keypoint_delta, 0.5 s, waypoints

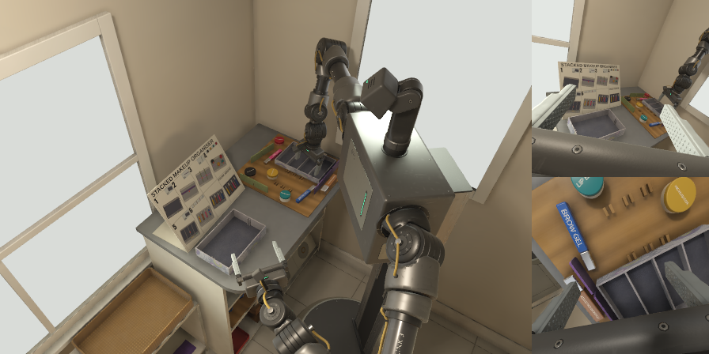R 187 1250 1344, -10 99 8, -65 -12 75, 110. L -28 955 665, -29 7 95, 95 -8 30, 110. Base. Camera 1381, 0 70 71, 100 0 0

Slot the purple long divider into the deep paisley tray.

R554536483546486505503518460 L500500500 B500500500
